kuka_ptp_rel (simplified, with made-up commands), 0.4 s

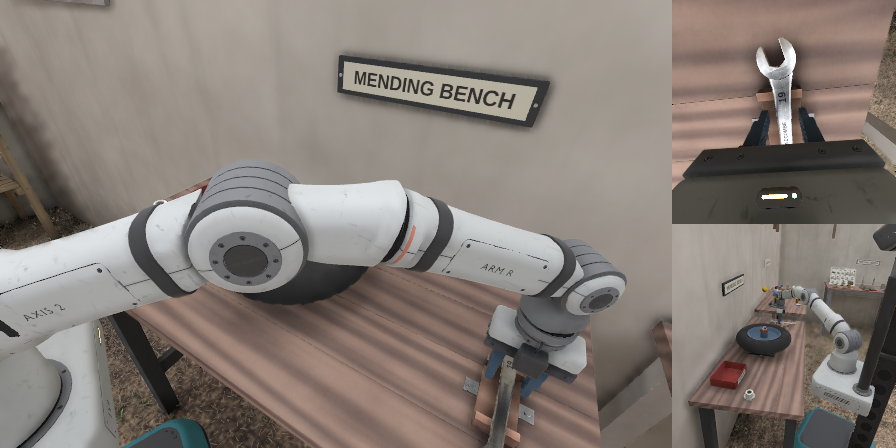R joints 30 63 46 0 71 127, 695 -375 32, 0 0 -100, 38 -92 0, 42. Torso joints 401. Base. Camera 302 -420 507, 50 65 -58, 81 -58 4

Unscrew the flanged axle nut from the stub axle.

PTP_REL {A1 -1.47, A2 -8.17, A3 5.22, A4 0.22, A5 2.78, A6 -0.88}
